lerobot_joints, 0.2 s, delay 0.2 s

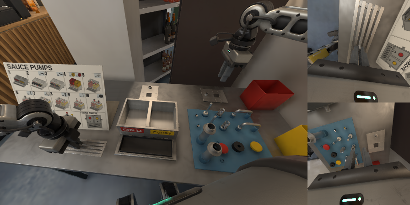R joints 116 76 -114 99 -84 91 -46, 410 -420 980, 0 0 -100, 92 -38 0, 22. L joints 95 52 -120 118 -101 65 -45, 363 215 823, 0 0 -100, 92 -39 0, 5. Torso joints 396. Base. Head -17 49. Camera 115 -23 1267, 63 -19 -75, -29 -96 0
{"right_j1.pos": 116.2, "right_j2.pos": 75.8, "right_j3.pos": -113.8, "right_j4.pos": 98.5, "right_j5.pos": -83.6, "right_j6.pos": 90.9, "right_j7.pos": -46.0, "right_grip.pos": 20, "left_j1.pos": 94.7, "left_j2.pos": 52.4, "left_j3.pos": -120.3, "left_j4.pos": 118.4, "left_j5.pos": -101.0, "left_j6.pos": 65.4, "left_j7.pos": -45.5, "left_grip.pos": 5, "t1.pos": 396.2, "forward.pos": 0.0, "left.pos": 0.0, "turn_left.pos": 0.0, "pan.pos": -17.1, "tilt.pos": 48.7}

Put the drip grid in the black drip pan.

{"right_j1.pos": 116.3, "right_j2.pos": 75.8, "right_j3.pos": -113.8, "right_j4.pos": 98.5, "right_j5.pos": -83.6, "right_j6.pos": 91.1, "right_j7.pos": -46.1, "right_grip.pos": 20, "left_j1.pos": 94.8, "left_j2.pos": 36.2, "left_j3.pos": -115.2, "left_j4.pos": 121.4, "left_j5.pos": -98.7, "left_j6.pos": 69.2, "left_j7.pos": -27.2, "left_grip.pos": 0, "t1.pos": 395.2, "forward.pos": 0.0, "left.pos": 0.0, "turn_left.pos": 0.0, "pan.pos": -17.2, "tilt.pos": 48.7}
